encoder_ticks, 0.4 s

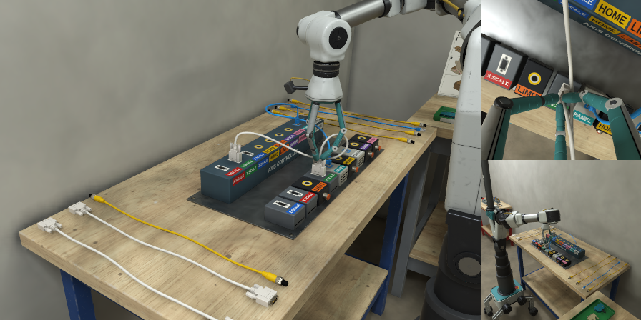R joints 117 59 -124 122 -85 74 -27, 388 -214 99, 0 0 -100, -7 -100 0, 6, tips 0 -9 199, 8 4 199, -9 5 199. Torso joints 370. Base. Camera -15 709 532, 52 -75 -41, -82 -57 0
3383,2720,642,3438,1079,2891,1735,6,0,-9,199,8,4,199,-9,5,199,370,0,0,2048

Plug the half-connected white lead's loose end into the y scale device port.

3361,2715,636,3431,1061,2873,1737,6,0,-9,199,8,5,199,-8,5,199,369,0,0,2048
